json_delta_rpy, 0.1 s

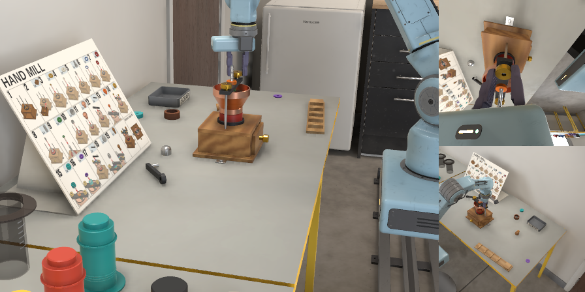R 549 -65 948, 0 0 -100, -92 -39 0, 26. Base. Camera 230 1432 1312, 23 -91 -35, -97 -25 2

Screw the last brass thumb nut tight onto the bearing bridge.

{"arm": {"rotation": {"roll": 0.0, "pitch": 0.0, "yaw": -0.8}, "grip": 0.22}}
